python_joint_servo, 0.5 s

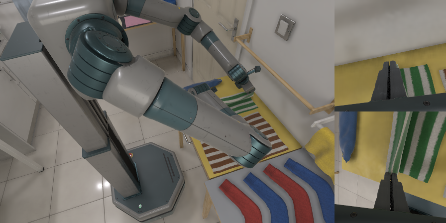R joints 50 25 -102 108 44 -51 94, 392 46 830, 1 45 -89, -2 -89 -45, 3. L joints 64 5 -110 60 30 -57 85, 769 40 838, 61 12 -78, -1 -99 -17, 2. Torso joints 906. Base. Camera 132 -585 1641, 12 63 -77, 95 -30 -9
right.servo_j([0.877, 0.439, -1.774, 1.888, 0.764, -0.889, 1.640])
right.gripper.move(0.003)
left.servo_j([1.120, 0.093, -1.925, 1.054, 0.522, -0.998, 1.487])
left.gripper.move(0.002)
torso.move(0.906)
base.move(0.000, 0.000, 0.000)

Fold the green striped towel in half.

right.servo_j([0.935, 0.293, -1.771, 1.874, 0.806, -1.068, 1.732])
right.gripper.move(0.000)
left.servo_j([1.160, 0.250, -1.902, 1.234, 0.503, -0.959, 1.524])
left.gripper.move(0.005)
